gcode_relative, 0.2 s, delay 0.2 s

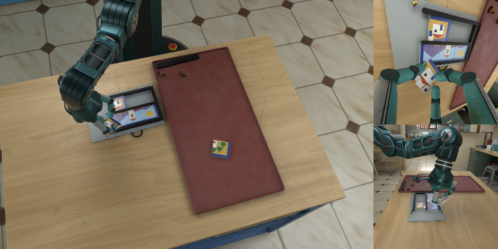R 422 -401 85, 16 41 -90, 63 66 41, 34, tips 0 -33 152, 7 4 144, -31 18 153. Base. Camera 907 -517 1028, -32 29 -90, 58 81 5

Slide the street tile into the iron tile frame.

G91 G1 X-23.9 Y-2.5 Z-3.2 A0.3 B5.9 C13.7 S18.6
